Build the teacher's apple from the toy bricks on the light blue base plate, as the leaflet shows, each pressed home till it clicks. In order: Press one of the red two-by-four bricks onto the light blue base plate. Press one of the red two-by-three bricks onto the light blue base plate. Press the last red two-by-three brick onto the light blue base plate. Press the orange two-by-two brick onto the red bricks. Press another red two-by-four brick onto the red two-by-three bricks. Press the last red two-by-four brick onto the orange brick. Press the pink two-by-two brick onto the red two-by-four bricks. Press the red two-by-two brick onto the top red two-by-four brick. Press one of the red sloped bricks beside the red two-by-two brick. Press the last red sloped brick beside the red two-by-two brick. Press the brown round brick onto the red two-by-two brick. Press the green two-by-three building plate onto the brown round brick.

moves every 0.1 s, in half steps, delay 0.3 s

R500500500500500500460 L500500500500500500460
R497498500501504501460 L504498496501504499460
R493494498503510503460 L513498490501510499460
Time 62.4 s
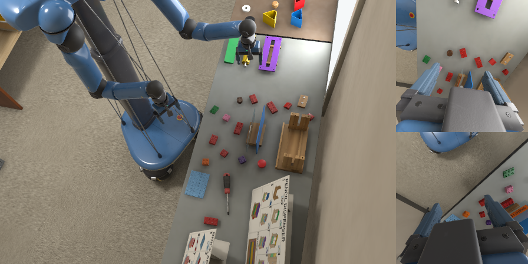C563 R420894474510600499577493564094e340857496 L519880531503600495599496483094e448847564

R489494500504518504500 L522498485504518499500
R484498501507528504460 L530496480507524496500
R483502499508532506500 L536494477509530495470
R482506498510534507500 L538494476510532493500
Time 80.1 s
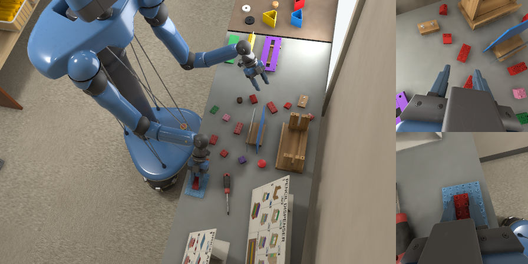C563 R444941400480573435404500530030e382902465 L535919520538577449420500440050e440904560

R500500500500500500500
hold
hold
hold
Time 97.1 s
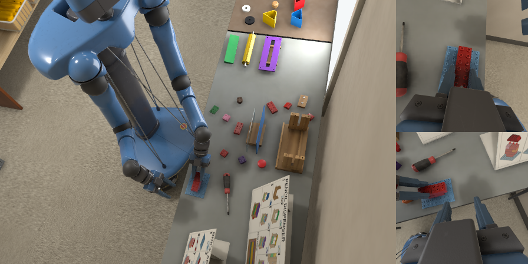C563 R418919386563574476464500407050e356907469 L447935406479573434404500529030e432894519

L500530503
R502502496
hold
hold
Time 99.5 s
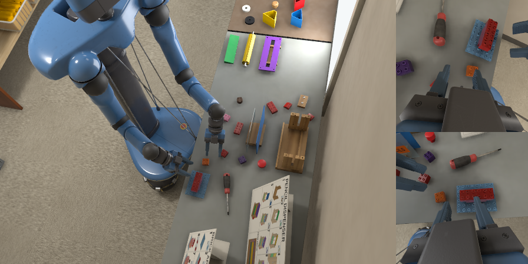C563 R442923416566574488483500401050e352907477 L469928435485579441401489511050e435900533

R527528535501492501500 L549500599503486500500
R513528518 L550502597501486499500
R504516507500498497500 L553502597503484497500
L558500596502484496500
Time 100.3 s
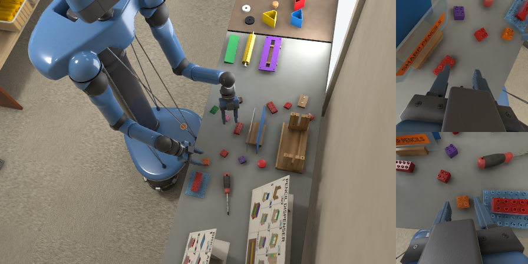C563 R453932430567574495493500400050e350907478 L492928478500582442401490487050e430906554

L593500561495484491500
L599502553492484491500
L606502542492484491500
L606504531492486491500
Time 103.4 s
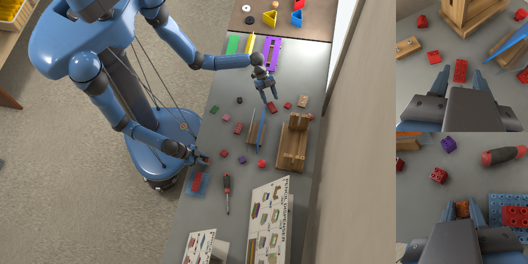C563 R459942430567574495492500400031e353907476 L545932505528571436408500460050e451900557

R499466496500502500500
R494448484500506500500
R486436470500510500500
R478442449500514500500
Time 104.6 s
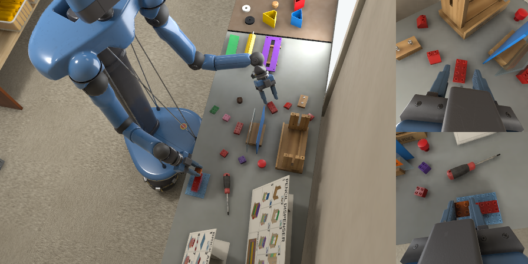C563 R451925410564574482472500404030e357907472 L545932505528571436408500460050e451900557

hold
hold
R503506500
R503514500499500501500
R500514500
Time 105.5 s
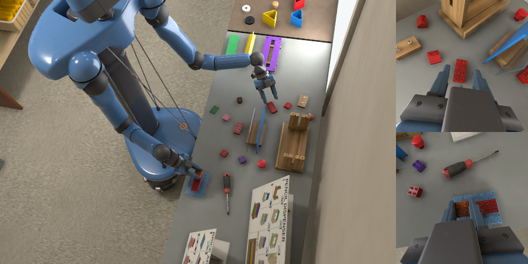C563 R450929409564575481471500404030e357907473 L545932505528571436408500460050e451900557

R499520501501500501500
R499526501504500504500
R499528501
R499530501
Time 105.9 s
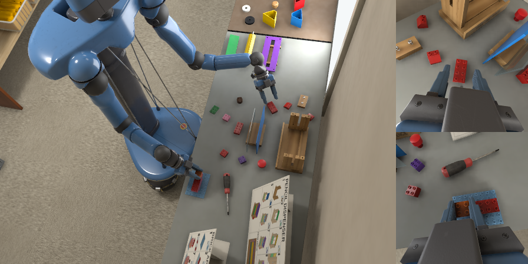C563 R450930409564574480471499404030e356907473 L545932505528571436408500460050e451900557

hold
hold
L506512489500500500492
L511522482
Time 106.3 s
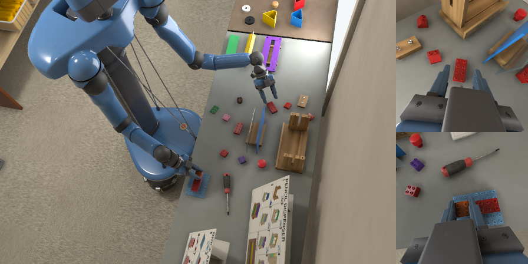C563 R450931409565574480471499404030e356907473 L545931505528571435408500460050e451900557

L511532476
R499528501 L511538476
R499516501503500503500 L509536481
R500504500500500500500 L506530489
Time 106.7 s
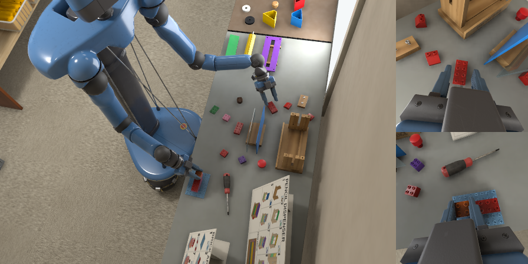C563 R450931409565574480471499404030e356907473 L546935503528571435408500460042e451900556

R500500500 L503518494
hold
hold
R499500501500500500512 L499498501500500500460
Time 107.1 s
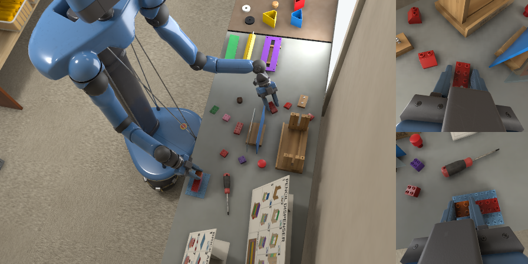C563 R450931409565574480471499404030e356907474 L547942500528571435408499460042e453899555

L499500501500500500460
R500500500 L500500500500500500460
L500500500
L500500500500500500463
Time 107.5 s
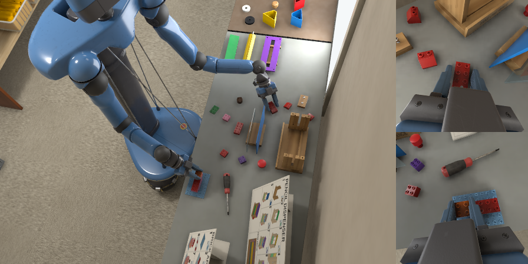C563 R450931409565574480471499404030e356907474 L547942500528571435408500460042e453899555

hold
R500496500 L500496500
R500480500 L500470500
R496464504500502500500 L499440499
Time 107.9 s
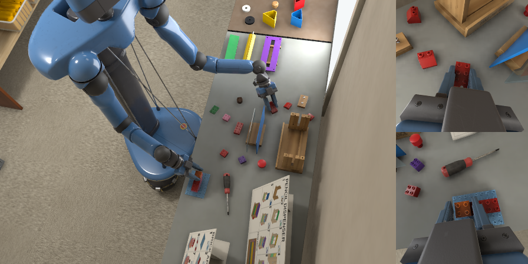C563 R450931409565574480471499404042e356907474 L547942500528571435408500460030e453899555

R477468526500514500500 L494416497499500499500
R458484552500526500540 L492402491497502497500
R446498565500534500500 L487394485494502497500
R443510568500536500500 L483392481490500495500
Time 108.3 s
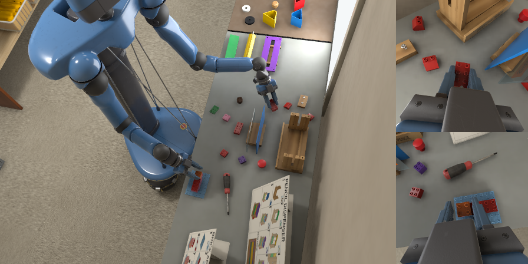C563 R450926410564574479469499405042e356907473 L547933500528571436408500460030e453899555

R443518568500536500500 L475398469488502492500
R443520568501536499500 L465406456486502491500
R443520568500536497500 L455420441484504488500
R441522566500536500500 L444436432481504485500
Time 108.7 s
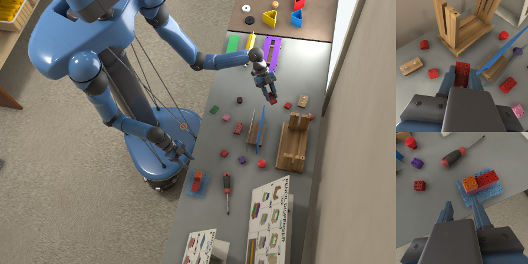C563 R438927424556574463446499416042e341906484 L544910496530567432408501460030e454899554

R446524560500534500500 L434454425478504485500
R455524552501530499500 L430470420478506485500
R468524537501520499500 L430484417481508485500
R480524523500512500500 L430494417485510487500
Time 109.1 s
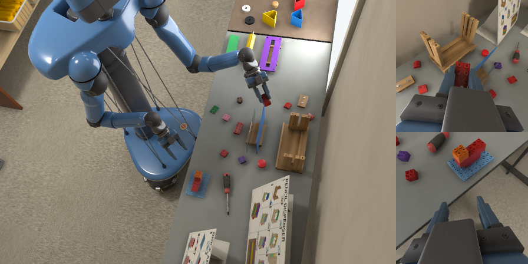C563 R425931439545574449425499433069e322901482 L533894483535554424408506462030e449900552

R491516511500506500500 L429502419489510488500
L426508418492510488500
L425510420493512490500
L426512421496512493500
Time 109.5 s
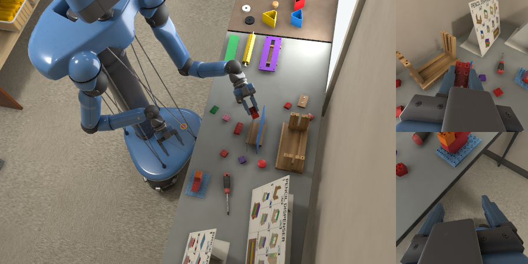C563 R419936446538573443417500444082e317899473 L518891464535540415406511467030e438904551

L426516421500512494500
L425516423503514494500
L425516423507516496500
L425518423509516498500
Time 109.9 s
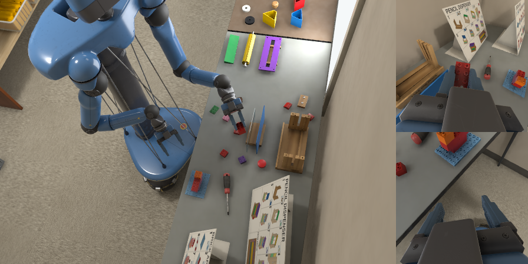C563 R419936446538573443417500444082e317899473 L501894447530535411405516474030e431905550

L423522424513516499500
L422524425514518501500
L423526427517518504500
L421530428518520505500
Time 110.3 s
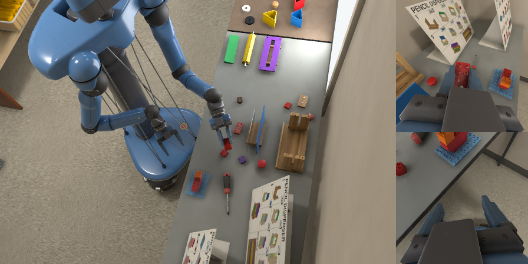C563 R419936446538573443417500444082e317899473 L484898429521539410403520486030e430904544

L421534431522522507500
L421540434524522508500
L422544435524522511500
L424550440523522514500
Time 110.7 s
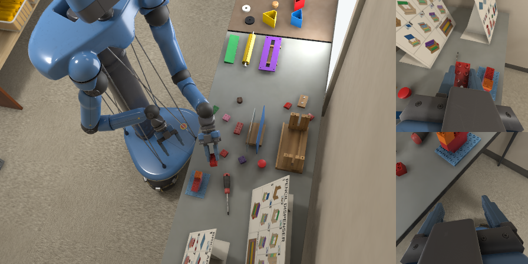C563 R419936446538573443417500444082e317899473 L467904413507551414402518503030e431901533

L435550449522520512500
L447548459518516511500
L463542474514512509500
R499500501 L478534485508508506500
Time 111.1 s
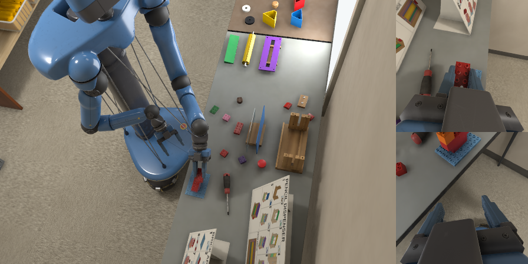C563 R419936446538573443417500444082e317899473 L450915399489566425403508522030e432894518

L490522495
L497510500
hold
L500502500
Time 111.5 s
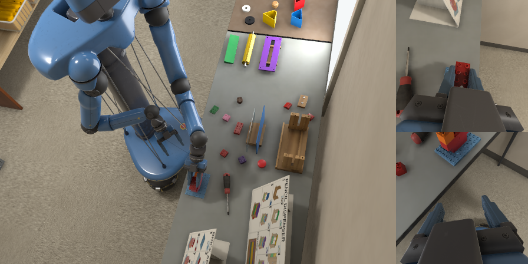C563 R419936446538573443417500444082e317899473 L443923393479571433404500530030e433888509

hold
hold
hold
hold
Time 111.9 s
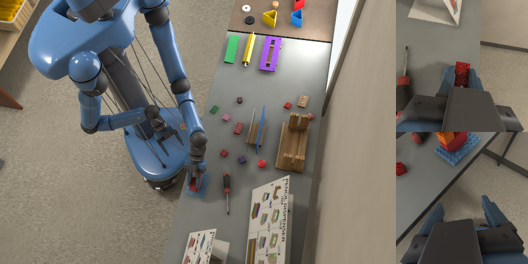C563 R419936446538573443417500444082e317899473 L443924393479571433404500530030e433888509

L500498500
hold
L501498499
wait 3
L501510507
L504520510
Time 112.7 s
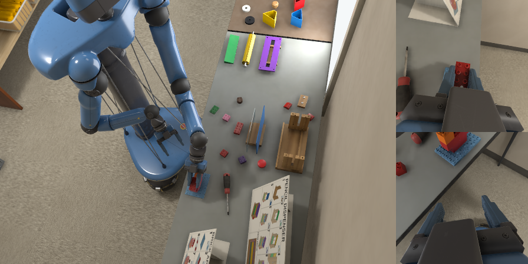C563 R419936446538573443417500444082e317899473 L443924393479571433404500530030e433888509

L504522510
L502516509
L501512507
L501510504
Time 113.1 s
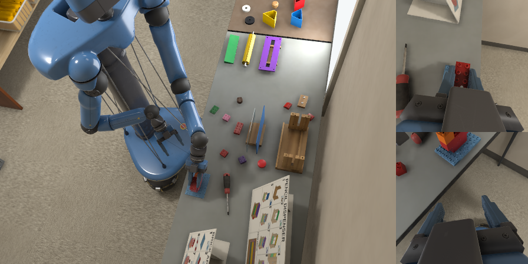C563 R419936446538573443417500444082e317899473 L444927394479571433404500530030e433888510

L501512501
L500512500503498500500
L499518501
L499526501503500500500
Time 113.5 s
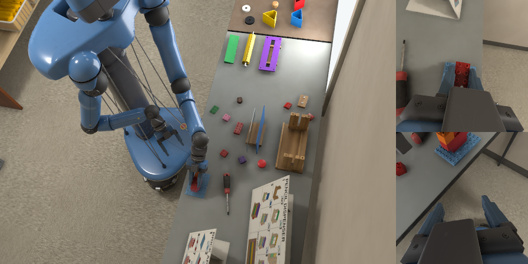C563 R419936446538573443417500444082e317899473 L444930396479571433404500530030e433889512

L499536501506500500500
L500542503
L500538503
hold
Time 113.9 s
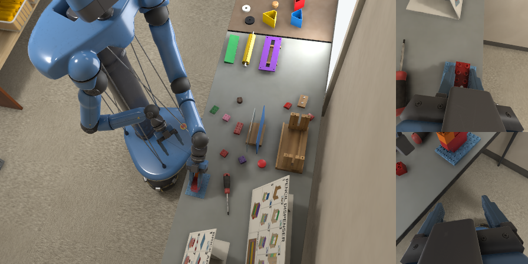C563 R418936447538573443417500444082e317899473 L444931396480571432404500529030e433889511

hold
L499520501504500499500
L499504501500500500512
L499500501
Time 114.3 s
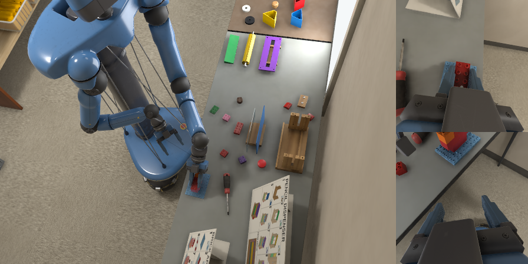C563 R418936447538573443417500444082e317899473 L444931396479571432404500529030e433889511

hold
hold
hold
hold
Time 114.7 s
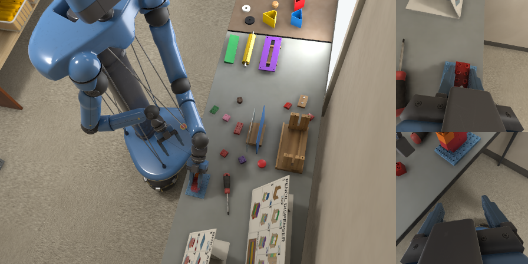C563 R419937446538573443417500444082e317899473 L444931395479570432404500529030e432890512

L500496500
L500478500
L504460507
L522460539500492500500
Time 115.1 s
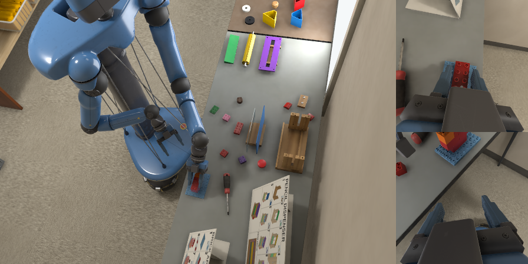C563 R419936446538573443417500444082e317899473 L444931396479571432404500529042e432890512

L542472573500484500508
L552482590500482500500
L556486595503482500500
L556490598503480500500
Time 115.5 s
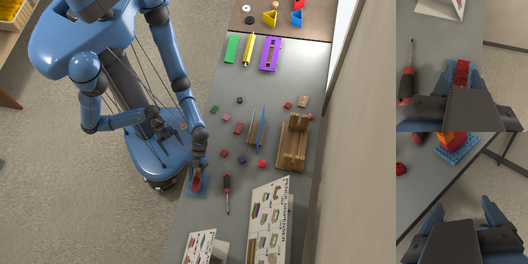C563 R419936446538573443417500444082e317899473 L447924401482571432403500525042e432892515

R501498499 L556492598500480500500
R515492492500500506500 L556494598500480500500
R532484487502498511500 L557494599501480499500
R553484479502496517500 L557496599503480500500
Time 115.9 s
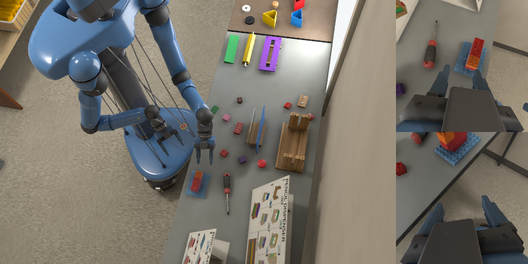C563 R419936446538573443417500444082e317899473 L459921422492571430401500511050e431900531

R575486473503494521500 L557496599501480501500
R590486475505490523500 L559496598500480500500
R596488481505488523500 L558496596501482499500
R598490492505486520500 L556496598503480500500
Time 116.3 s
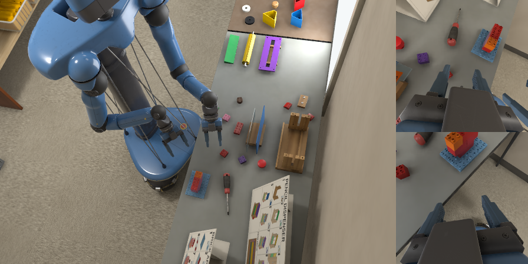C563 R428934443532577445419493442082e327903476 L471919444503572430400500496050e428905545

R599490502505486514500 L556496600501480501500
R598490516507484510500 L556496600500480500500
R599490529507480505500 L557496599501480499500
R596490543506480497500 L557496599503480500500
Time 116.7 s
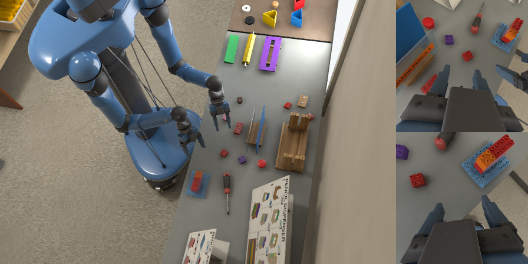C563 R449931439524584451427482434082e356907476 L484918465513572432402500481050e424906556

R592492554506478492500 L557496599501480501500
R587492564505476485500 L556498600500480500500
R581492572504476480500 L555500599501480499500
R574494579501478477500 L551502592503482500500
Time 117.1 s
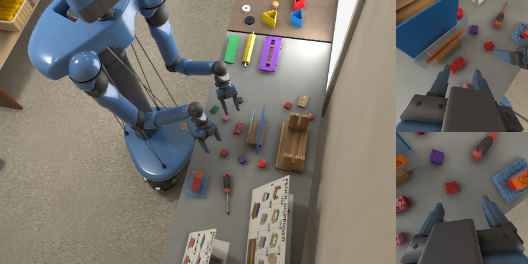C563 R471929447529586458437484424082e376904474 L496917487522573435406499467050e420907561

R567498583501478475500 L544506579503484500500
R557504575500478476500 L534510558501488499500
R544508563500482479500 L522512539500492500500
R528514545501488483500 L512508519
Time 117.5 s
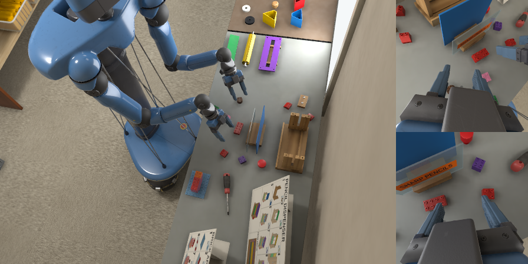C563 R488928463547581466450493414082e384902477 L507917507531573439411500454050e419907562

R516520529501492489500
R506514513 L500500500
hold
hold
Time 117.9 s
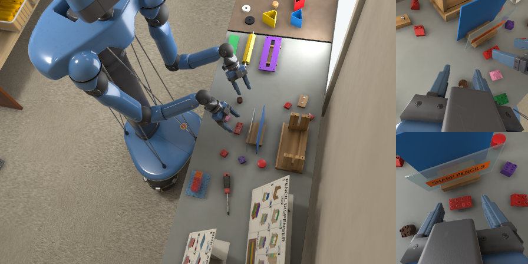C563 R497931475561574472460499409082e383902480 L511919515534573441413499450050e419907563

R506510497500498500493
R514520495
R522530491
R520538490
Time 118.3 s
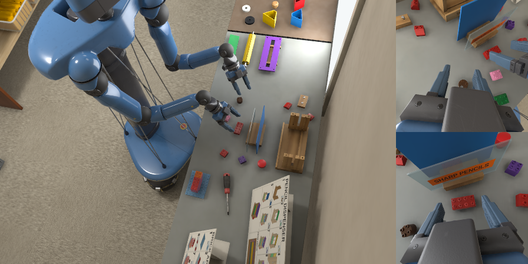C563 R498932476563573473461500408082e383902480 L511919515534573441413500450050e419907563

R515538492
R509528498
R503514500
R500504500
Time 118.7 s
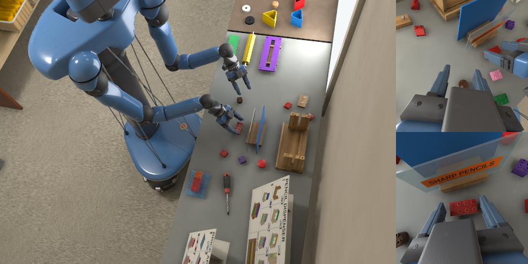C563 R502939474563573473461500408075e386901480 L511919515534573441413500450050e419907563

hold
R500500500500500500460
R500500500500500500460
R500500500500500500460
hold
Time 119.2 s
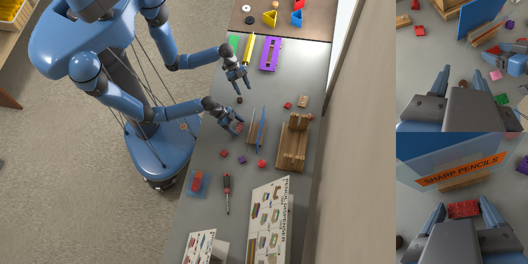C563 R503942474563573473461500408075e386901480 L511919515534573441413500450050e419907563

R500498500500500500460
R500498500500500500490
R499496499500500500490
R496484490500500500490
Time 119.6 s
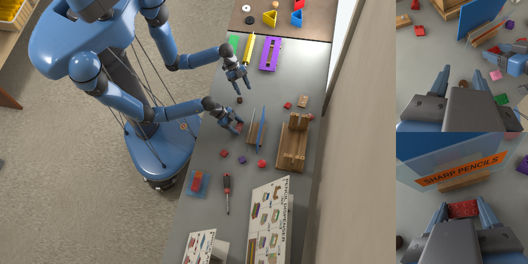C563 R503942474563573473461500408063e386901480 L511919515534573441413500450050e419907563

R494468476
R491458449500498500500
R484458423
R475462410500496500500
